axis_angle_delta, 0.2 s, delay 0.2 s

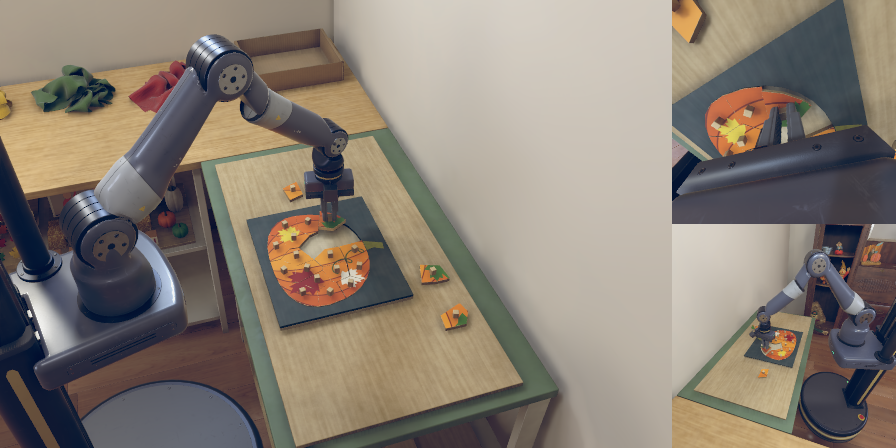R 573 39 860, 0 0 -100, 91 -42 0, 11. Base. Camera -31 -985 1915, 38 63 -67, 85 -52 0

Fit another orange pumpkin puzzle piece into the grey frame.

position: 0.0 -0.1 -0.2; gripper: 0.0
base: 0.0 0.0 0.0
